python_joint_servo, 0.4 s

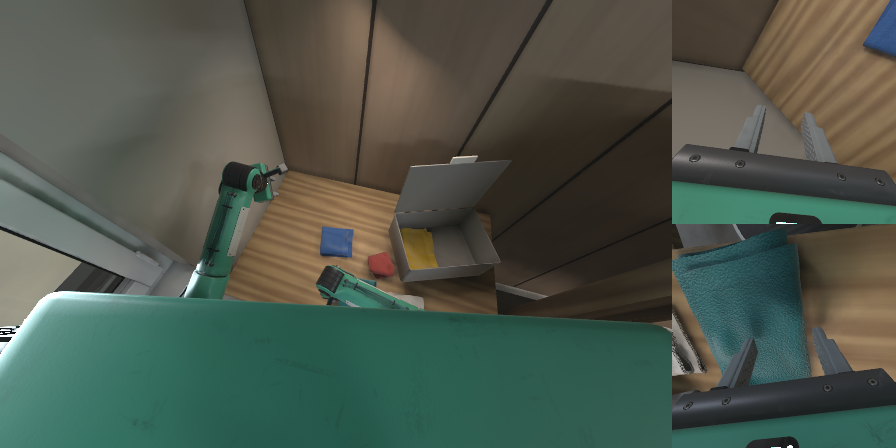R joints 13 10 -67 88 12 -96 -108, 325 -13 841, -3 -21 -98, 13 97 -22, 64. L joints 15 15 -10 107 15 -83 -63, 635 251 1106, 57 -8 -82, -80 -24 -54, 42. Torso joints 926. Base. Head 3 58. Camera 123 5 1703, 53 3 -85, 5 -100 0
right.servo_j([0.229, 0.167, -1.168, 1.530, 0.214, -1.678, -1.880])
right.gripper.move(0.064)
left.servo_j([0.260, 0.258, -0.172, 1.871, 0.254, -1.454, -1.103])
left.gripper.move(0.042)
torso.move(0.926)
base.move(0.000, 0.000, 0.000)
head.move(0.052, 1.012)

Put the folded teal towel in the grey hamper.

right.servo_j([0.227, 0.157, -1.176, 1.473, 0.208, -1.627, -1.882])
head.move(0.050, 1.011)
